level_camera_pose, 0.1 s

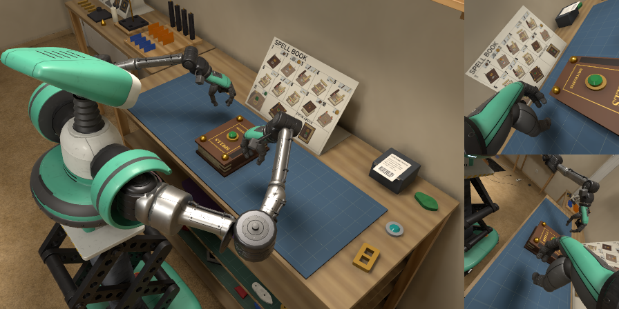R 67 900 917, 0 100 1, -64 0 77, 30, tips 15 24 124, 24 69 125, 7 69 125, -10 40 66, -21 39 59. L -39 945 1258, 0 100 1, -98 0 -19, 30, tips 15 -24 124, 24 -69 125, 6 -69 126, -10 -40 66, -22 -39 60. Base. Camera 1081, 0 70 72, 100 0 0
R517725479500600501436500577030t500500500i500500500m500500500r500500500l500500500 L490736564500600501402500481030t500500500i500500500m500500500r500500500l500500500 B500500500

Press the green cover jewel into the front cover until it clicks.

R517725477500600500436500577030 L490736565
